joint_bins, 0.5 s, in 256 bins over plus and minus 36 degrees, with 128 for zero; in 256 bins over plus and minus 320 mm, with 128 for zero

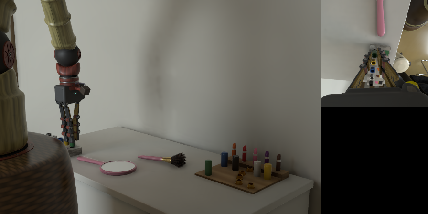R joints -42 29 35 80 -1 36 -56, 484 409 66, 1 0 -100, -99 -16 0, 18. Torso joints 248. Base. Camera -308 -874 477, 67 71 -21, 73 -69 -1

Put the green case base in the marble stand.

128 131 128 126 128 128 162 16 128 128 128 128
